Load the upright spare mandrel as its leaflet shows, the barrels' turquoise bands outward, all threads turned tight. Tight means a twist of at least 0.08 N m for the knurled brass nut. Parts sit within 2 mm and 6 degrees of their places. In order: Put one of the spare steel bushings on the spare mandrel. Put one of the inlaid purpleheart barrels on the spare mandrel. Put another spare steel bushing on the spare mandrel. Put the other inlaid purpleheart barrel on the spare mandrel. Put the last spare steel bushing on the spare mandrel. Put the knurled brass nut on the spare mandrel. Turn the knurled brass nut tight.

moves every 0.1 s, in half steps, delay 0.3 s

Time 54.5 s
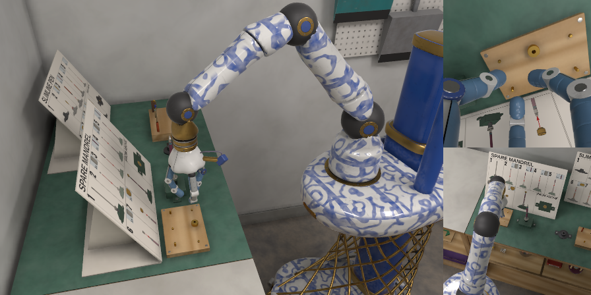C534 R478677452500600501440501420028t500478647i519511647m481511646e543574483

R502522496
hold
R500500500
hold
R500502500
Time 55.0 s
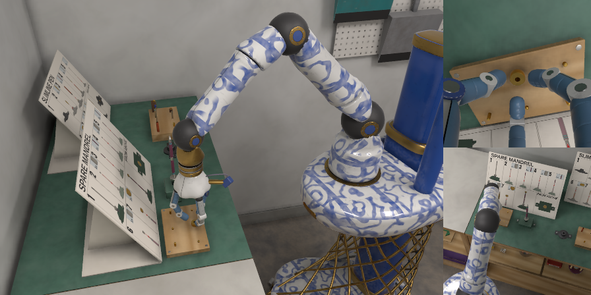C534 R480689447500600500448500415028t500478647i519511647m481511646e538578479

R500510500
R500518500
R500522502
R500522502
hold
hold
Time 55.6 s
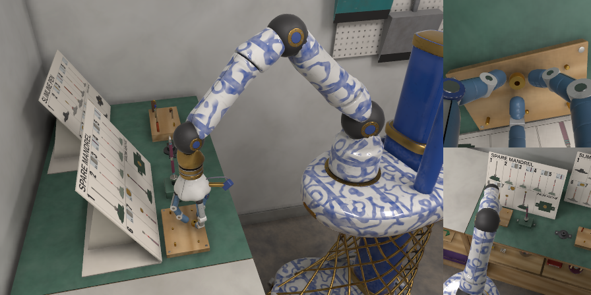C534 R480692447500600500448500415028t500478647i519511647m481511646e537579479

hold
Rt500505500i496498500m504498500
hold
Rt500505500i496497500
Rt500505500i495497500m504498500
Rt500505500m504498500
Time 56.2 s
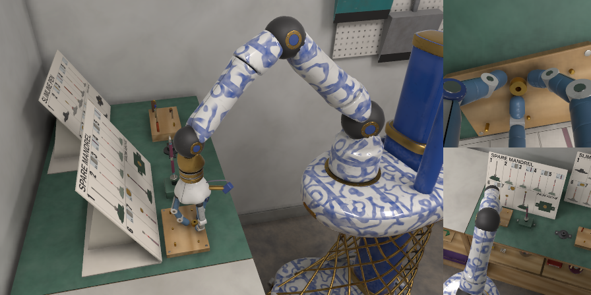C534 R480694447500600500448500415024t500481647i518510647m482510646e536580479

R500502500t500503500i500500499
Rt500502499i497498498m501499499
Rt500505497i492495496m505497497
Rt500508496i488493495m509494495
Rt500509496i487492494m511494495
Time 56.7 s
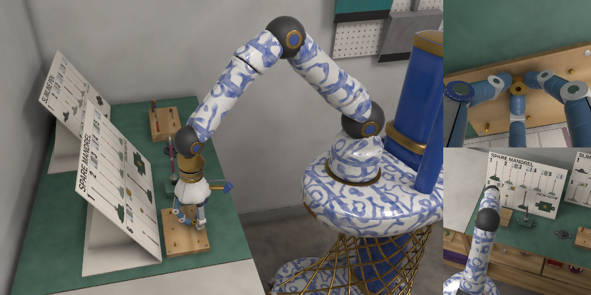C534 R480694447500600500448500415016t500485647i515509647m486509647e536580479

Ri488493494m510494495
hold
hold
R500486500
R498468502
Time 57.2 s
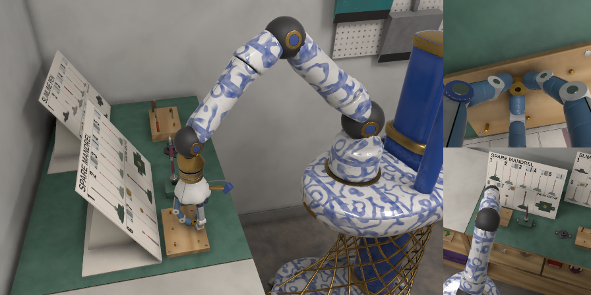C534 R480694447500600500448500415014t500486646i513508647m487508646e536580479

R497444506500492500500
R494428515500480500500
R488418533500454500500t500508496i490493494m509496495
R482416548502430500500t500509496i489492494m510495495
R476416557502418500500
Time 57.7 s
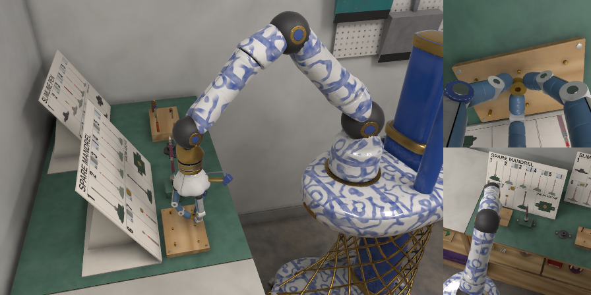C534 R480686448500600500451500413014t500486647i513508647m487508646e539578480

R474416559500414500500e514492550
R474414561500412500500e510494548
R474414561502412500500e509496541
R476414559502414500500
R474418559500414500500
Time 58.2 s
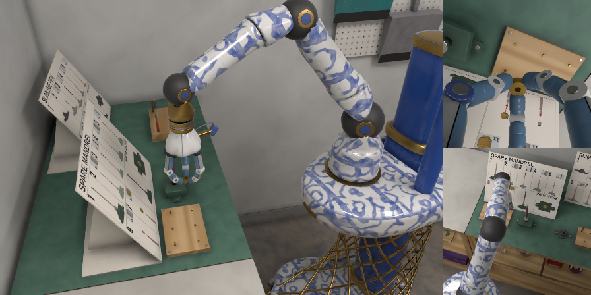C534 R474664460500600499514500401014t500486647i514508647m487508646e544573490

R473428565500414500500
R471446567502416502500
R473468565502422502500
R474488559500430500500
R482506542500452500500
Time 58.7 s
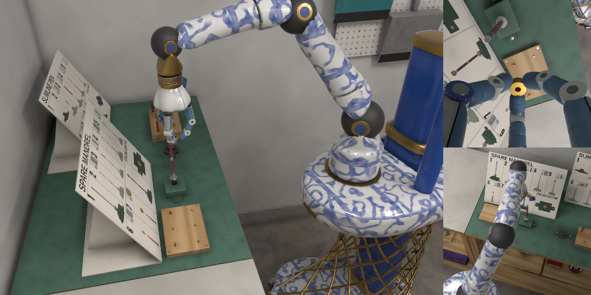C534 R468643477500600500579500439014t500486647i514508647m487508646e546573500

R489518525500474500500
R497514508502488500500
hold
R500500500
hold
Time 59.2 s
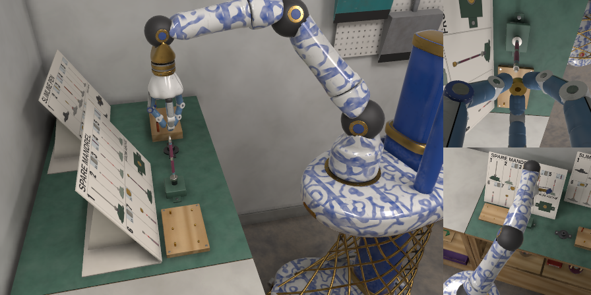C534 R463643487500600499598500479014t500486647i514508647m487508646e542577507

R500500500
R498508500
R498514502
R496518501
R496518501
R498514500
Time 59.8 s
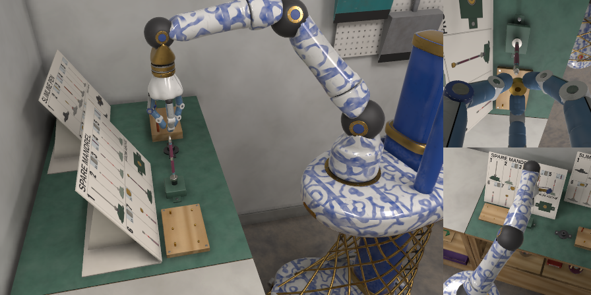C534 R463644488500600500598500480014t500486647i514508647m487508646e542577507

R500512498
R502510496
R501508496
R500506498
R500506500
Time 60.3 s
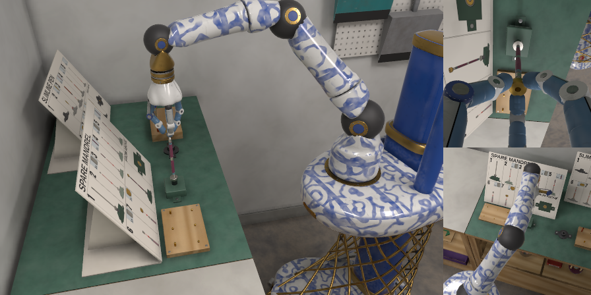C534 R462648488500600500598500480014t500486647i514508647m487508646e541578507

R500504502
hold
hold
R500500502500550500500
R500502502498598500500
R500502500498622500500
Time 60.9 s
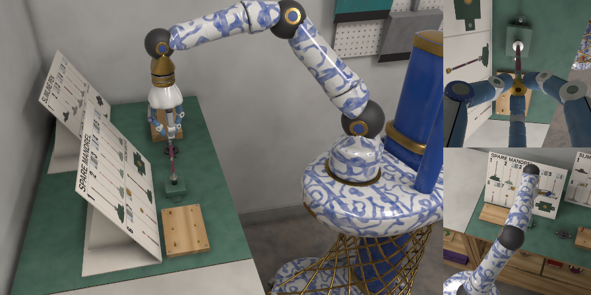C534 R462650487500600500598500480014t500486646i514508647m487508646e541578507

R500500502498624498500i488494494m509492494
R500502500500624498500
R500502500500624498500
R500500500500624498500
R500502500498624498500
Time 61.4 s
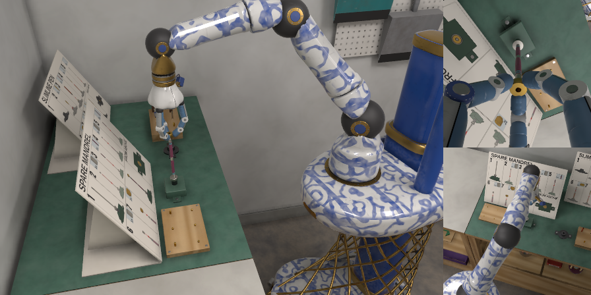C534 R463650488500600500556500417014t500487646i514507647m487509646e542576503

R500502500498622498500e502498486
R500502500500622498500i487496494m508492495
R500502500500624498500
R500502498500624500500
R500502498498624500500
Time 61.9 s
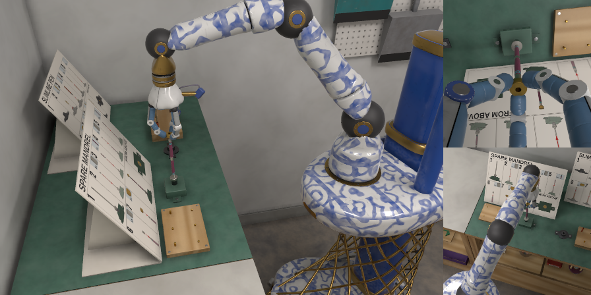C534 R463650488500600500451500413014t500486646i514507647m487509646e543575497

R498502498498622498500
R498502498498622498500
R498502500500624498500
R498502500500624498500
R498502500500624498500
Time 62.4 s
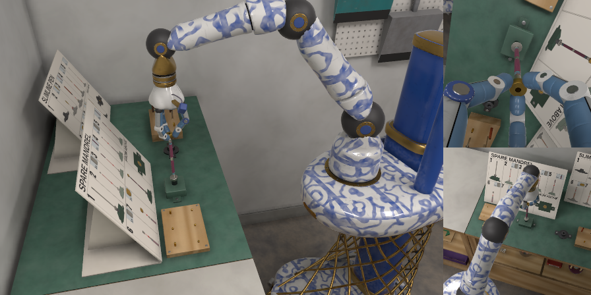C534 R463650487500600500400500505014t500486646i514507647m487508646e543574492

R498502500500622500500
R498502500500622500500
R498502500500624498500
R498502500498624498500e498502488
R498502500500624498500
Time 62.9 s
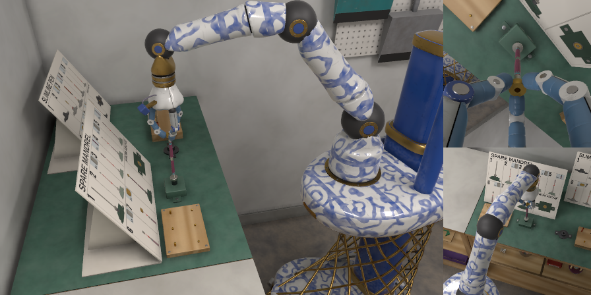C534 R463649487500600500460500592014t500486647i513508646m486508646e543574486

R498502500500624498500
R498502500500622498500
R500502500500614500500i490493495
R500502500500574500500
R498502498500530500500
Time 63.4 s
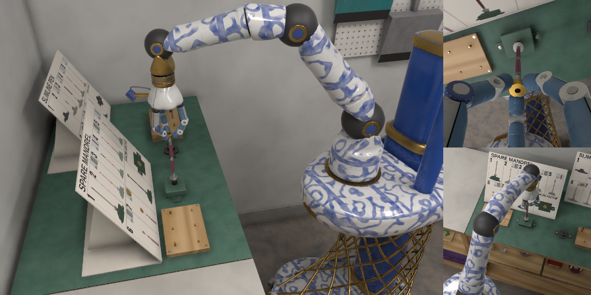C534 R463649487500600500565500576014t500486646i512509646m486508646e543574481

Rm511494495
hold
Rt500506497i492495496m508495496
Rt500502499i497498499m503498499
Rt500499500i501500500m499500500
